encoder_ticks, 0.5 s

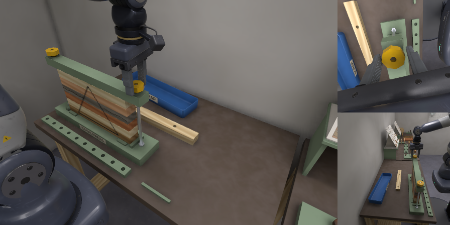R joints 3 5 103 0 72 78, 371 -16 1066, 0 0 -100, -99 -15 0, 48. Torso joints 499. Base. Camera 26 -363 1363, 64 45 -62, 58 -81 2
2080,2101,3219,2046,2871,2939,48,499,0,0,2048

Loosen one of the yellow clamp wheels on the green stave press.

2081,2100,3219,2048,2870,3660,48,499,0,0,2048
